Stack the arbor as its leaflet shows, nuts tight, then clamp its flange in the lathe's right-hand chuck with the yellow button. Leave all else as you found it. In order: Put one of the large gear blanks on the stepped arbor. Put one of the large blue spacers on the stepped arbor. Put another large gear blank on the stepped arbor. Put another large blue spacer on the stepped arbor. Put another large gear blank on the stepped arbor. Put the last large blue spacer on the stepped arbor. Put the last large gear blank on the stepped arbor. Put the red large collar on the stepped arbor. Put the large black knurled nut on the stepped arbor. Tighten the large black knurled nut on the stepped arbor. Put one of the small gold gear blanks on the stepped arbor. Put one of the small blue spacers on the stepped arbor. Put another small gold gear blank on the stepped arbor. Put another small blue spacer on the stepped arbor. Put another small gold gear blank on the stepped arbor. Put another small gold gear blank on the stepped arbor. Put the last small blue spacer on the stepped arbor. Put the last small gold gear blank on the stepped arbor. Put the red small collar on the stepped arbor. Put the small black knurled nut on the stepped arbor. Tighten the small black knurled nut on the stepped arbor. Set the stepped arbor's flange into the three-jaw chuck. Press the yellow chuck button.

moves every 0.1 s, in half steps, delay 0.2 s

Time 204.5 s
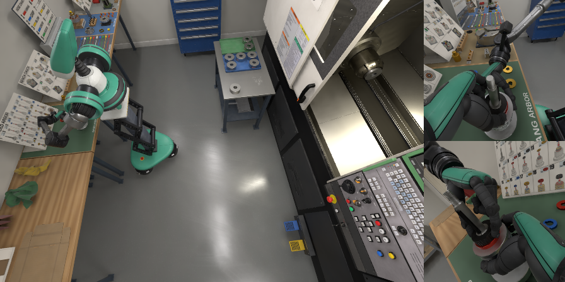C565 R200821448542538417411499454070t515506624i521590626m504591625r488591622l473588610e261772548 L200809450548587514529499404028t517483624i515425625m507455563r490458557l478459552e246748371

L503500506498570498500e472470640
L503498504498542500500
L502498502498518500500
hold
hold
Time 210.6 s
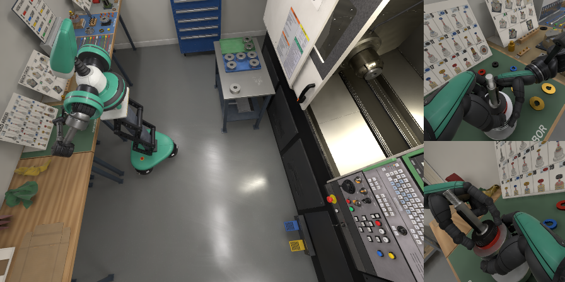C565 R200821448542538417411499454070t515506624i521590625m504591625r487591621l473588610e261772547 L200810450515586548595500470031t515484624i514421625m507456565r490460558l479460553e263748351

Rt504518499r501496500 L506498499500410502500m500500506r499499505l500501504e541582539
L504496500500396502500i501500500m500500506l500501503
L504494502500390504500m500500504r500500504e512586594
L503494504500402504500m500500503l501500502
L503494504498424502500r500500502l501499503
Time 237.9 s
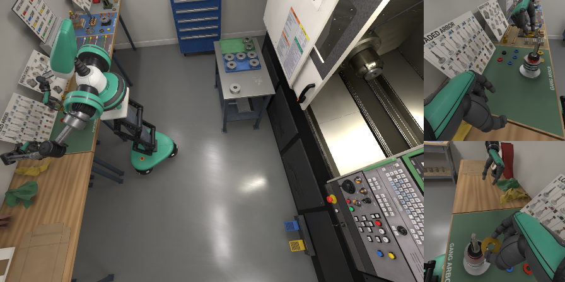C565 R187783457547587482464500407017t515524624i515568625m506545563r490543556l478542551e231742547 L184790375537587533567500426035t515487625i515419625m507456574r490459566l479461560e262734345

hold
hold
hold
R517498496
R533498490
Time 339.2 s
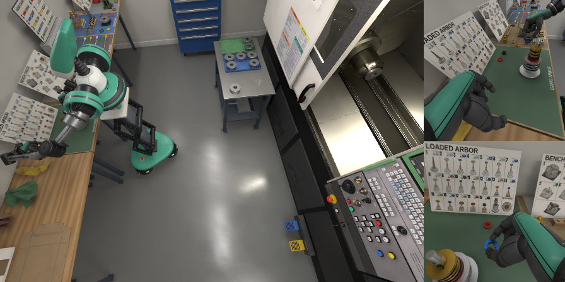C565 R187798471489587451402499522007t515531624i517561625m506545563r490543556l478542551e253747567 L184790375537587533567500426035t515487625i515419625m507456574r490459566l479461560e262734345

R560434457500530498500e465538443
R547448466500522498500
R531468476502514498500
R516486488502506498500
Rt502514495i501486495
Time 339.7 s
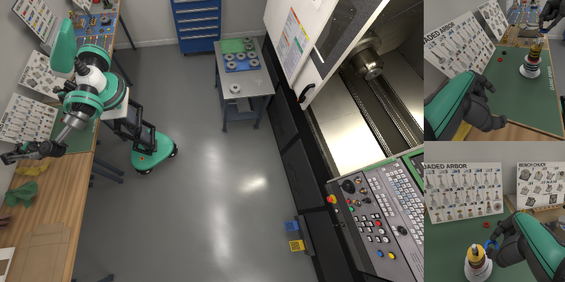C565 R201781462476586455411499546007t515531624i517561625m506545563r490543556l478542551e246754556 L184790375537587533567500426035t515487625i515419625m507456574r490459566l479461560e262733345

Rt501508497i500492497
Rt501506498i500494498
hold
hold
R494500485
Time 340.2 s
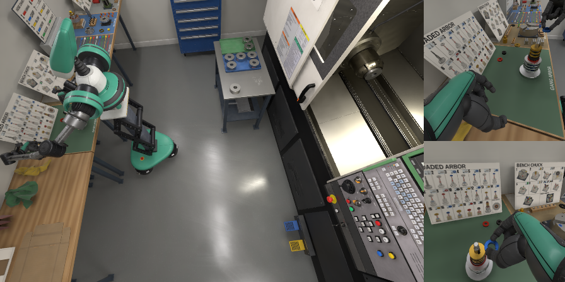C565 R202780461476587456412500547007t515530624i516561625m506545563r490543556l478542551e244756553 L184790375537587533567500426035t515487625i515419625m507456574r490459566l479461560e262733345

R486500470
R479500459
R479502459
R487512472
R495520489
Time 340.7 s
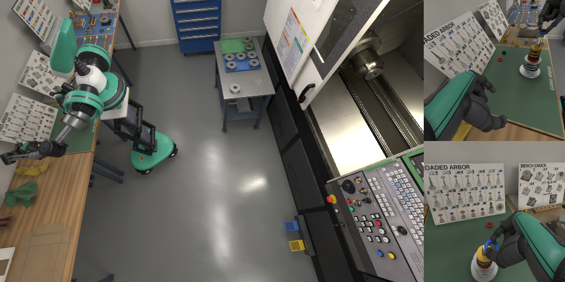C565 R199780455476587456412500547008t515530624i516561625m506545563r490543556l478542551e242757547 L184790375537587533567500426035t515487625i515419625m507456574r490459566l479461560e262733345

R500526500498502500500
R500526502e503502504
R500526500
R500522500
R500514500
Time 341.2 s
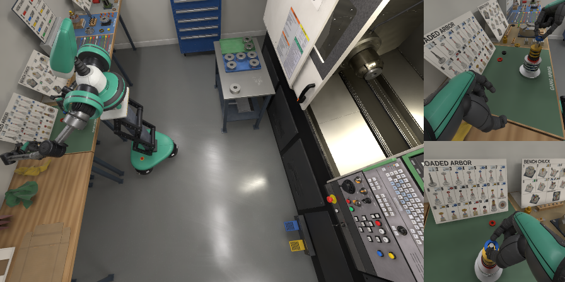C565 R198786452476587456412500548008t515530624i516561625m506545563r490543556l478542551e241760544 L184790375537587533567500426035t515487625i515419625m507456574r490459566l479461560e262734345

hold
hold
hold
R502502500
R500506500
R500510500
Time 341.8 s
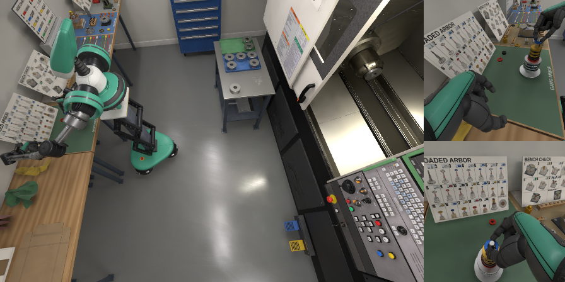C565 R198788452476587456412500548008t515530624i516561625m506545563r490543556l478542551e242760545 L184790375537587533567500426035t515487625i515419625m507456574r490459566l479461560e262734345

R500510500
R502514500t501509498i501492498
R502516500t501511497i501490496
R502512500t501508498i501491497
R502510500t501506499i501493498
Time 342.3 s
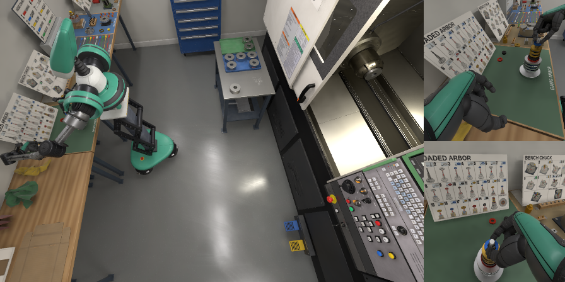C565 R198791452476587456412500548007t515531624i516561625m506545563r490543556l478542551e243761545 L184790375537587533567500426035t515487625i515419625m507456574r490459566l479461560e262734345

R502510500
R502510500500498500500t500507498
R502510502t500505499
R502510502
R500508500
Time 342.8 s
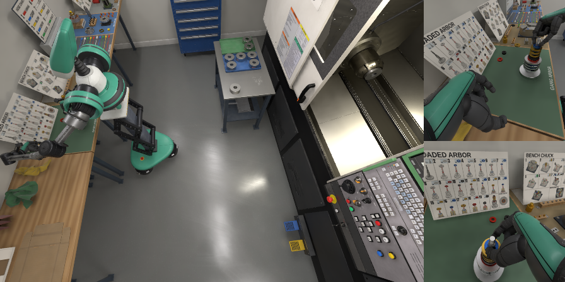C565 R198794452476587456412500547007t516532624i516562625m506545563r490543556l478542551e244761545 L184790375537587533567500426035t515487625i515419625m507456574r490459566l479461560e262734345

Rt500508498i501491497
R500500500t500510496i501489496
Rt500511496i501488496
hold
R502500500
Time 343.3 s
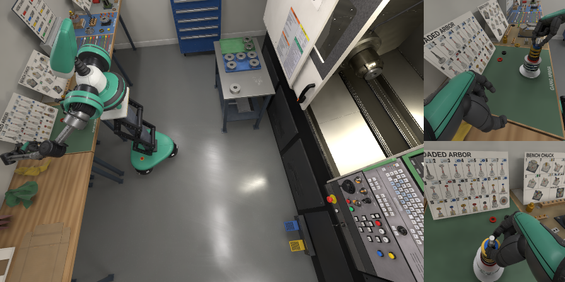C565 R198794452476586456412500547007t516531624i516561625m506545563r490543556l478542551e244761546 L184790375537587533567500426035t515487625i515419625m507456574r490459566l479461560e262734345

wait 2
R502500500t501510497i502489496
Rt500502499i500498499m500499503r500498502l501499502
Rt500490501i500511501m500499504r500499504l501497504
Rt499483501i499518501m500500507r500498509l500499505
Rt499482501i499519501m500499506l500499504
Rt499489500m500500506r500499505
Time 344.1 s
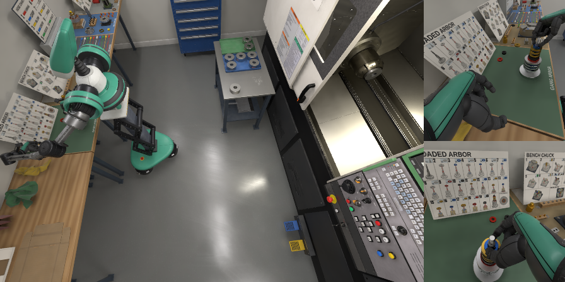C565 R198794452477587456412500547012t516528624i516565625m506544566r490542559l479540554e244761546 L184790375537587533567500426035t515487625i515419625m507456574r490459566l479461560e262734345

Rt500496500i500503500m500500505l500500502
Rm500500504r500500501
Ri500499500l500500502
Rr500500501
R502494500
R503480504l501500501
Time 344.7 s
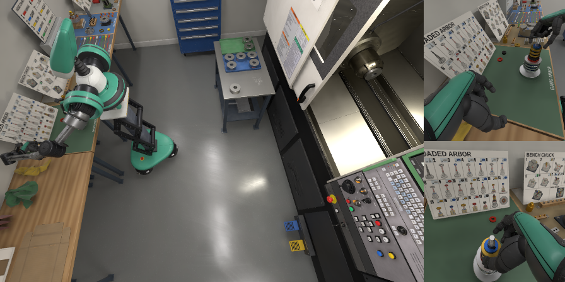C565 R198794452477587456412500547033t515513624i515580626m506544574r490541566l478540558e244761546 L184790375537587533567500426035t515487625i515419625m507456574r490459566l479461560e262734345

R506464515
R512456532502498500500
R514460546502494500500
R501480557504484500500l500499500
R484508563508470503500
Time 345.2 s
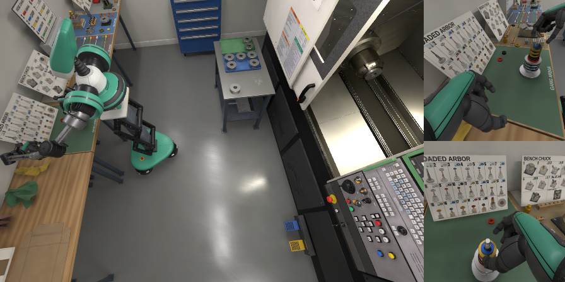C565 R199788455477587456412500547033t515513625i515580626m506543575r490541566l479540559e244760548 L184790375537587533567500426035t515487625i515419625m507456574r490459566l479461560e262734345

R465536570514452504500
R454552579516442504500
R447558584516438504500
R445558586515436506500
R445558586515436506500
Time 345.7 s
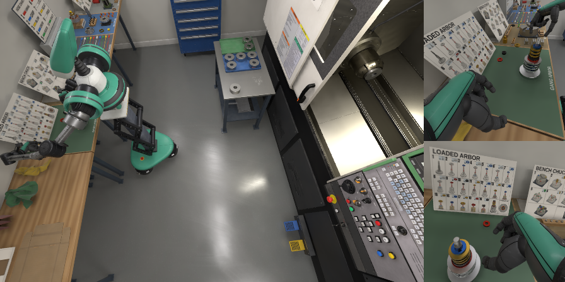C565 R195792472489590459402495517033t515513625i515580626m506543575r490540566l479539559e253745568 L184790375537587533567500426035t515487625i515419625m507456574r490459566l479461560e262734345

R447556582513438506500e494454513
R453548571511448505500e482464502
R458538561511458505500
R463538554511462505500
R463538554511462505500
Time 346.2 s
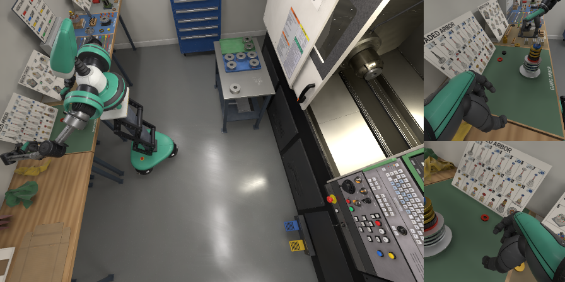C565 R183805491505595468406493467033t515513625i515580626m506543575r490540566l479539559e255732575 L184790375537587533567500426035t515487625i515419625m507456574r490459566l479461560e262734345

R465540554512460503500
R465538554512458503500e483540476
R462544560512454503500e480548467
R461550568514448504500
R464544558512454503500
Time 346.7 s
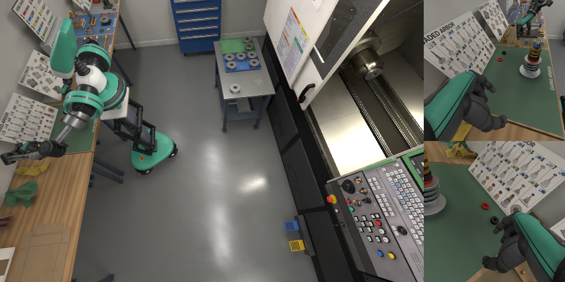C565 R173816507511598481426496433033t515513625i515580626m506543575r490540566l479539559e250735571 L184790375537587533567500426035t515487625i515419625m507456574r490459566l479461560e262734345

R475532541510466503500
R485516524506480503500
hold
R500500502
hold
